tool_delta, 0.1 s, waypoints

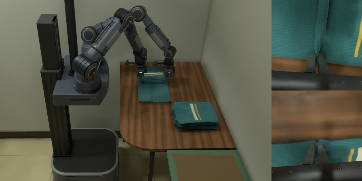R 67 1146 1768, 4 100 1, -4 -1 100, 7. L 242 1146 1773, -3 100 0, -4 0 100, 7. Base. Camera 1163, 2 57 82, 100 -3 0

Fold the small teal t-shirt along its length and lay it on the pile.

R500500490500500500499 L501500490499502500499 B500500500
